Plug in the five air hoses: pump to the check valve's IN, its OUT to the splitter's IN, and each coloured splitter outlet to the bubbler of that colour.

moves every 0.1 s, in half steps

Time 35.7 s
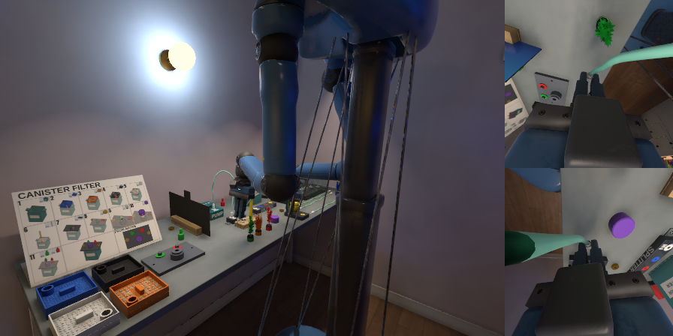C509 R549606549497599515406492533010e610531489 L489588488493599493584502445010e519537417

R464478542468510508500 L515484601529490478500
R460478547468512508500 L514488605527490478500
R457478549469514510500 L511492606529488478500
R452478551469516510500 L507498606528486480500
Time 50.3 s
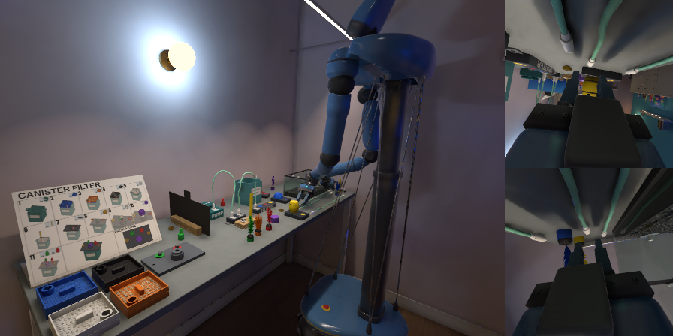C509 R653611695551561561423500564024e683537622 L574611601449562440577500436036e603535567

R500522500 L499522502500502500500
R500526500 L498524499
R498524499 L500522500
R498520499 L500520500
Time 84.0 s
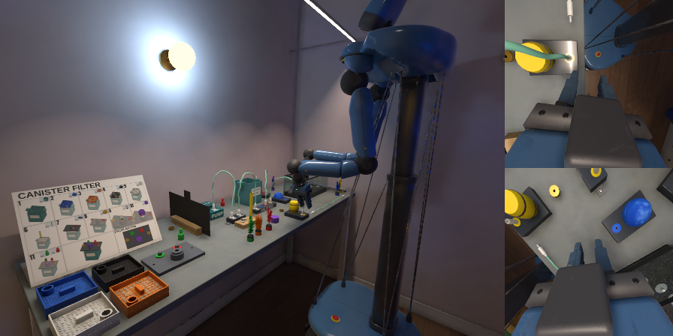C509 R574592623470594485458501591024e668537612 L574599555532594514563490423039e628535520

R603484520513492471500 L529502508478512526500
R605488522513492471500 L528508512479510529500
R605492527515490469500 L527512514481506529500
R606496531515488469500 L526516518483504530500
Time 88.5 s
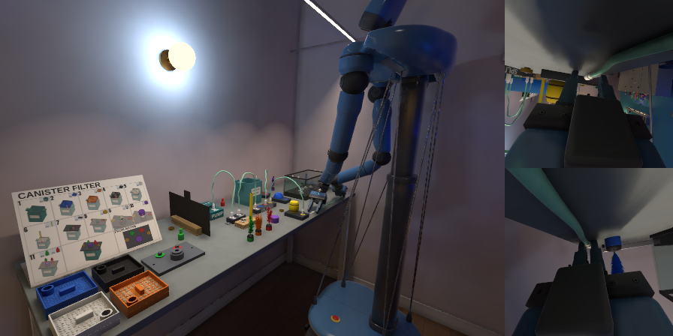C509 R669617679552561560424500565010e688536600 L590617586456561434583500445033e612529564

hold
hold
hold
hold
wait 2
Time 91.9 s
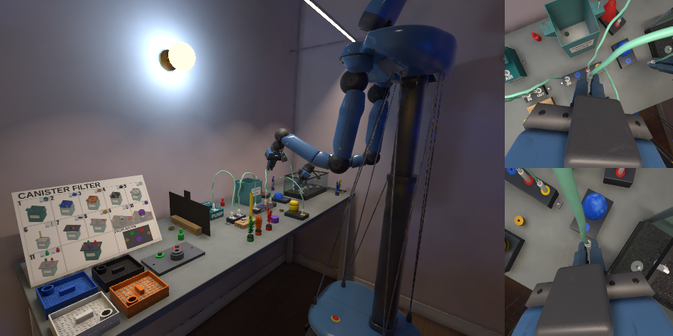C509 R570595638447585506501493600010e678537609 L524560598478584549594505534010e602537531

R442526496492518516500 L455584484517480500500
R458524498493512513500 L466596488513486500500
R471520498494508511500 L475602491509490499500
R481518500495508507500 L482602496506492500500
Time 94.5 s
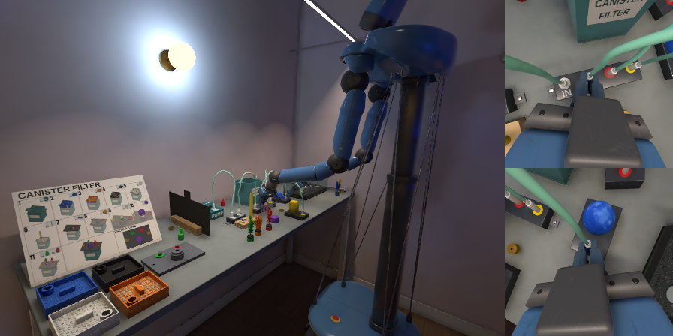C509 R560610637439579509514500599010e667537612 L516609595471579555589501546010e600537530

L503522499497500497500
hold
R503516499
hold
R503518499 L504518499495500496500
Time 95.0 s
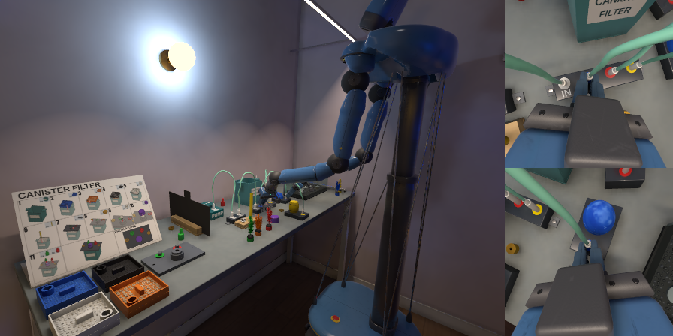C509 R560610637439579509514500599010e667537612 L516609595471578555589501546010e600537531

R503522499498500493500 L504524499
R504530499 L505530498494500494500
R505536498497498490500 L507536498
R505536498 L507540498492500493500
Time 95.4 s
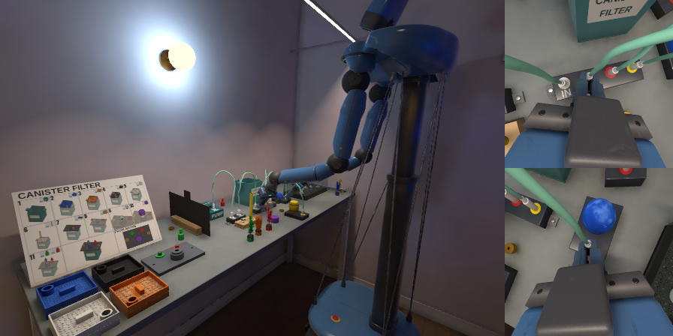C509 R560612637439579508513500599010e666536612 L516610595470578554589501547010e600537531

R505536498498500489500 L507544498
R505540498 L507546498491502490500
hold
R505540498
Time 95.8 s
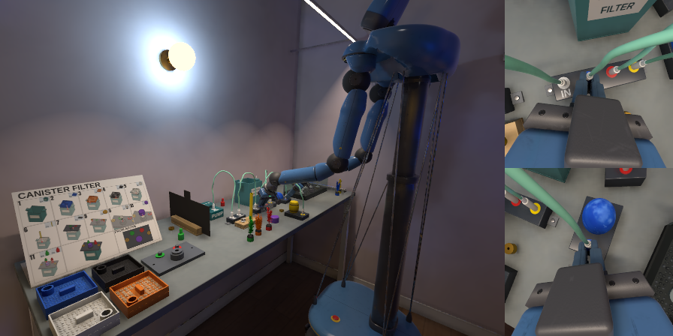C509 R560612637439579509514500599010e666536612 L516611595470579554589501547011e599537531

hold
hold
R505528498497498490500 L507526498496502494500
R503516499498498495500 L504516499498502495500
R503508499499500497500 L503508499499500496500
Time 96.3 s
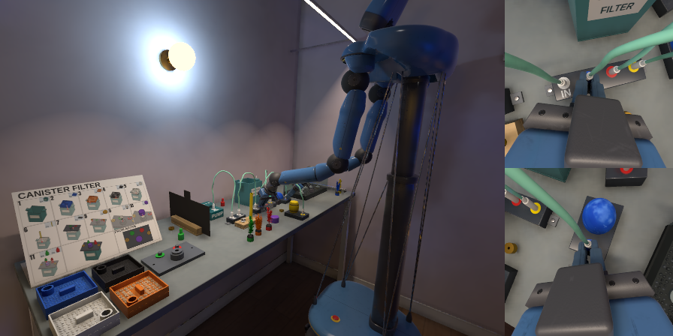C509 R560612637439579508513500599011e667537612 L516611595471579555589501546011e600537531

R500502500500500500513 L503500499501500498513
R500500500
hold
hold
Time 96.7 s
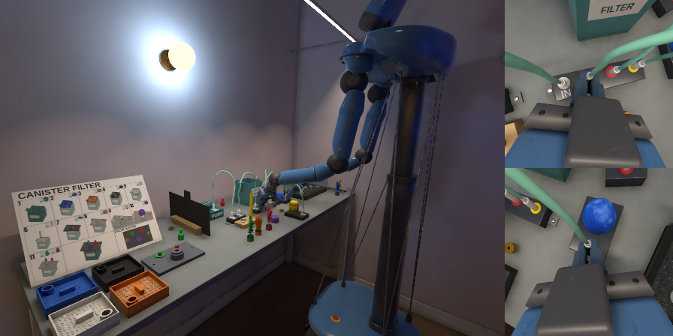C509 R560612637439579508513500599011e668537612 L516611595471578555589500546011e600537531

hold
L500498500
hold
hold
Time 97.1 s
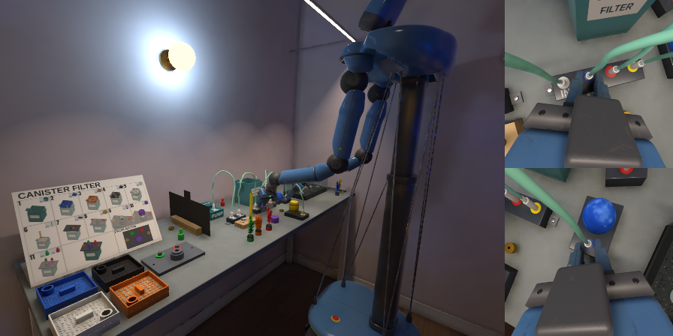C509 R560612637439579508513500599024e668537612 L516611595472579555589500546024e600537531

hold
hold
R510496497 L505498491
R523492495500502500500 L510492482
R539486493500504500500 L520484469500504500500
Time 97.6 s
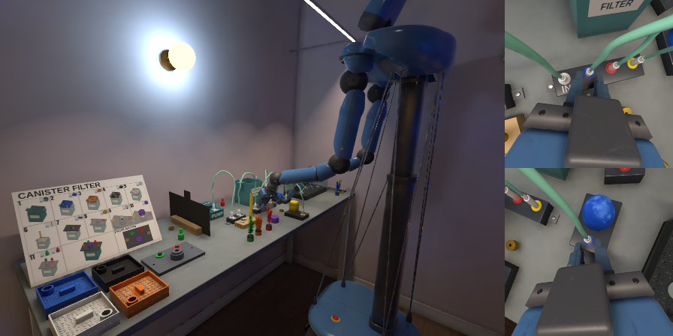C509 R563610637439579509514500599024e670537611 L517609592472579555589500546024e602537530

R550478486501508498500 L527476459500508500500
R544472477499518497500 L534472459497516501500
R535468474499526497500 L536470464497522501500
R533468478499524497500 L535474466496522501500
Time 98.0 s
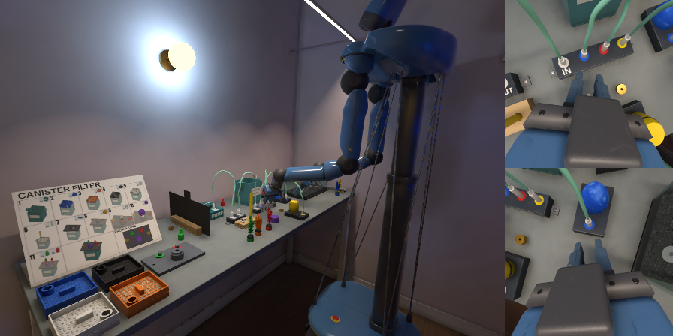C509 R572604632442580517528500596024e681537608 L525603583479579557594501534024e610537526

R532472482499520497500 L530482468494520498500
R524480485501516498500 L523490476497514497500
R514488490500512500500 L516494484497508497500
R506494494 L512498491497506497500
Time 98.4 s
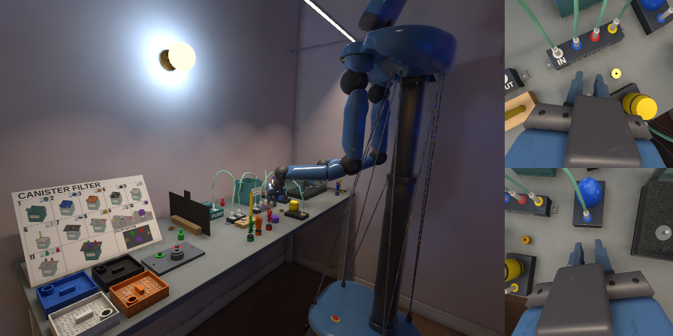C509 R577600629445580523539500592024e687537608 L529601579485582556597500525024e614537525

R501498496500502500500
L501500498
hold
hold
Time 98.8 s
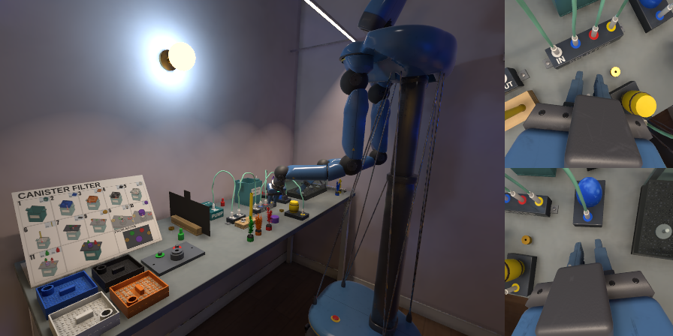C509 R577600629445580523539500592024e687537608 L530601578486582556597500524024e614537525

hold
hold
hold
hold
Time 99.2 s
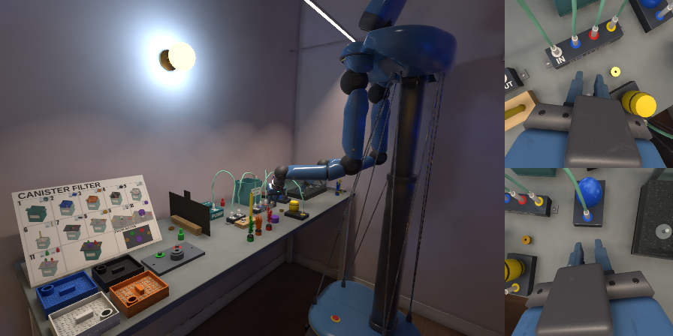C509 R577600629445580523539500592024e687537608 L530601578486582556597500524024e614537525

hold
hold
hold
hold
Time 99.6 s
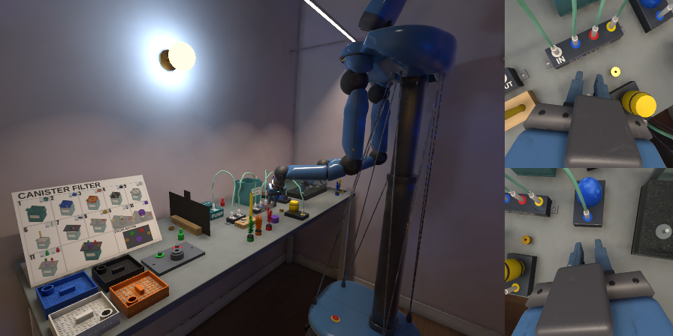C509 R577600629445580523539500592024e687537608 L530601578486582556597500524024e614537525

done
